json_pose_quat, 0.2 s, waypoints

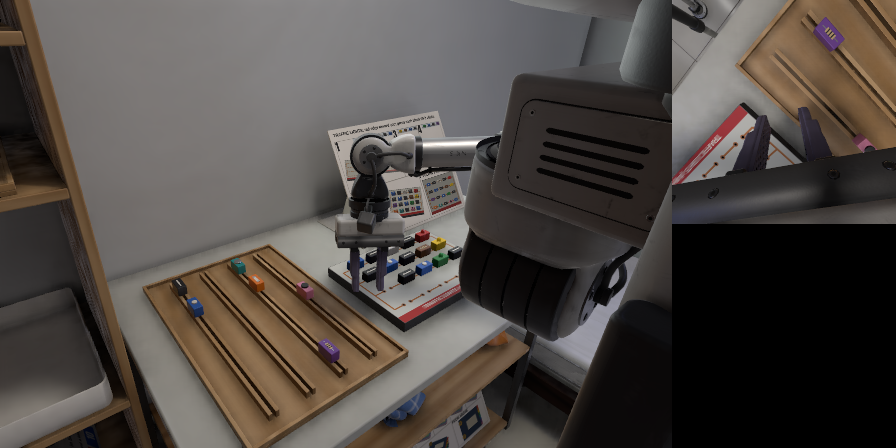R 535 -78 101, -17 11 -98, 54 84 0, 32. Base. Camera 96 345 522, 70 -56 -45, -61 -79 2
{"arm": {"position": [0.535, -0.078, 0.101], "rotation": [0.096, -0.278, -0.955, -0.030], "gripper": 0.032}, "base": [0.000, 0.000, 0.000]}

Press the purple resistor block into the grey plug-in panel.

{"arm": {"position": [0.529, -0.054, 0.099], "rotation": [0.098, -0.198, -0.975, -0.021]}}
